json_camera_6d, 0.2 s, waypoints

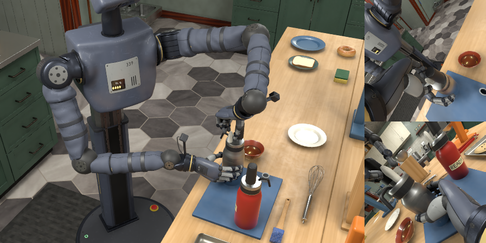R 178 143 1505, 83 -16 53, 53 51 -68, 72, tips 15 3 124, 21 90 125, 4 90 126, -13 89 121, -28 88 109. L 164 37 1422, -2 79 61, 52 53 -67, 30, tips 15 -23 124, 24 -69 126, 6 -68 125, -10 -42 60, -22 -40 53. Base. Camera 1106, 1 -81 -59
{"right": {"position": [0.178, 0.143, 1.505], "rotation": [0.155, -0.847, -0.509, 0.530, 0.506, -0.681], "gripper": 0.072, "thumb": [0.015, 0.003, 0.124], "index": [0.021, 0.090, 0.125], "middle": [0.004, 0.090, 0.126], "ring": [-0.013, 0.089, 0.121], "little": [-0.028, 0.088, 0.109]}, "left": {"position": [0.164, 0.037, 1.422], "rotation": [0.855, -0.299, 0.424, 0.518, 0.531, -0.671], "gripper": 0.030, "thumb": [0.015, -0.023, 0.124], "index": [0.024, -0.069, 0.126], "middle": [0.006, -0.068, 0.125], "ring": [-0.010, -0.042, 0.060], "little": [-0.022, -0.040, 0.053]}, "base": [0.000, 0.000, 0.000]}

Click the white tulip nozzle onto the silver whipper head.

{"right": {"position": [0.178, 0.143, 1.504], "rotation": [0.157, -0.846, -0.510, 0.530, 0.508, -0.679], "gripper": 0.058, "thumb": [0.015, 0.016, 0.124], "index": [0.020, 0.083, 0.126], "middle": [0.004, 0.087, 0.125], "ring": [-0.013, 0.086, 0.121], "little": [-0.028, 0.088, 0.109]}, "left": {"position": [0.164, 0.038, 1.422], "rotation": [0.855, -0.299, 0.424, 0.518, 0.531, -0.670], "gripper": 0.033, "thumb": [0.015, -0.022, 0.124], "index": [0.024, -0.071, 0.126], "middle": [0.006, -0.070, 0.126], "ring": [-0.010, -0.041, 0.064], "little": [-0.021, -0.040, 0.058]}, "base": [0.000, 0.000, 0.000]}
